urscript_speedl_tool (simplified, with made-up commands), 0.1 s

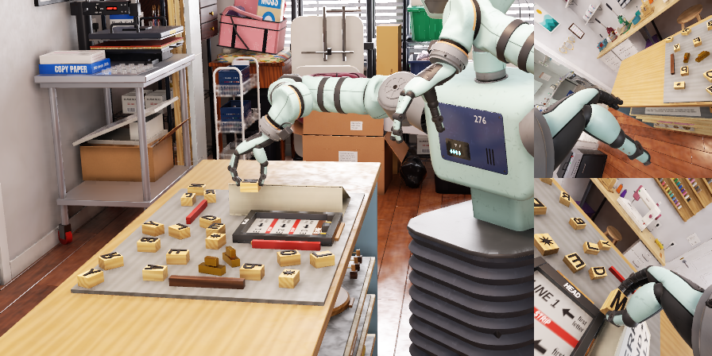R -57 516 1899, -1 100 0, -98 -1 21, 36, tips 13 14 104, 18 62 105, 3 63 105. L 242 319 1454, 0 100 0, 83 0 56, 81, tips 13 10 103, 18 -89 104, 3 -90 105. Base. Camera 617, -1 26 97, 100 3 0

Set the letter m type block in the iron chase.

right: speedl(in_tool([0.019, -0.094, 0.076, 0.00, 0.00, 0.00]), a=5)
right: rq_move(190)
right: set_thumb([0.000, 0.000, 0.000])
right: set_index([0.000, 0.000, 0.000])
right: set_middle([0.000, 0.000, 0.000])
left: speedl(in_tool([0.000, 0.000, 0.000, 0.00, 0.00, 0.00]), a=5)
left: rq_move(0)
left: set_thumb([0.000, 0.000, 0.000])
left: set_index([0.000, 0.000, 0.000])
left: set_middle([0.000, 0.000, 0.000])
set_base([0.000, 0.000, 0.00])
